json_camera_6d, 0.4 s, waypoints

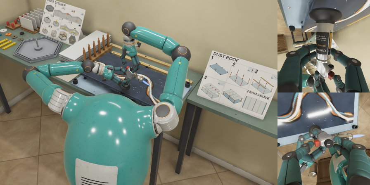R -49 -140 1494, 0 77 63, 75 42 -52, 52, tips 0 -36 146, 12 34 147, -12 34 147. L -67 -88 1547, 91 25 33, 2 -83 56, 32, tips 0 25 145, 12 -25 146, -12 -24 146. Base. Camera 2000, 3 -76 -65
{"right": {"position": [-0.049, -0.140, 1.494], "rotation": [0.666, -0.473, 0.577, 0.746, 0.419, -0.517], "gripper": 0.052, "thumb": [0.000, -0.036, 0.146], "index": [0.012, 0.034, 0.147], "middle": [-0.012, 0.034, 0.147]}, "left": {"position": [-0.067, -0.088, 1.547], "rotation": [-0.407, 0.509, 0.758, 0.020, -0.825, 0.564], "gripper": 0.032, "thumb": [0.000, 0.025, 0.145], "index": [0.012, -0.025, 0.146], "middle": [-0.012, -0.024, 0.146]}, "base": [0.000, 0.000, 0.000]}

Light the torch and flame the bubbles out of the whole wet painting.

{"right": {"position": [-0.028, -0.166, 1.449], "rotation": [0.667, -0.470, 0.577, 0.682, 0.698, -0.220], "gripper": 0.050, "thumb": [0.000, -0.034, 0.146], "index": [0.012, 0.033, 0.147], "middle": [-0.012, 0.033, 0.147]}, "left": {"position": [-0.066, -0.088, 1.547], "rotation": [-0.407, 0.509, 0.759, 0.020, -0.825, 0.565], "gripper": 0.017, "thumb": [0.000, -0.006, 0.132], "index": [0.012, 0.002, 0.136], "middle": [-0.012, 0.002, 0.136]}, "base": [0.000, 0.000, 0.000]}
